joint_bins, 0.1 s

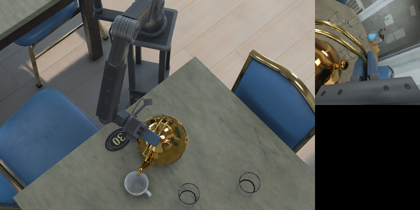R joints 7 47 96 101 79 -34, 498 127 974, 38 92 -4, 33 -10 94, 6. Camera 1130 232 2674, -41 -7 -91, -21 98 2

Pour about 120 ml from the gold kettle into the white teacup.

128 129 125 128 126 139 0
